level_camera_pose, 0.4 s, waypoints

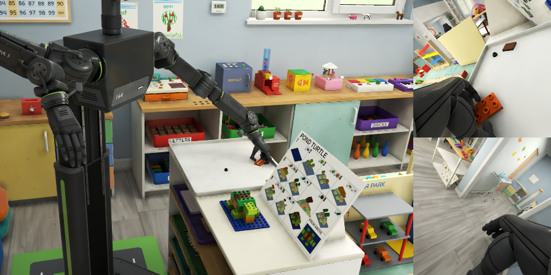R -301 489 993, 0 100 0, 63 0 -78, 81, tips 13 -10 103, 18 89 104, 3 90 105, -11 90 102, -24 88 86. L 285 907 1820, -8 99 -14, -84 1 54, 24, tips 13 -14 90, 13 -64 91, 5 -37 62, -8 -34 55, -18 -33 50. Base. Camera 910, 2 40 92, 100 -5 0
R425622498500600500563500422081t500500500i500500500m500500500r500500500l500500500 L571727705492599486416501554024t500500500i500500500m500500500r500500500l500500500 B500500500

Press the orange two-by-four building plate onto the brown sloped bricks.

L571727705492599487416500554017t501497500i500507500r500500499l500501500 B500500499
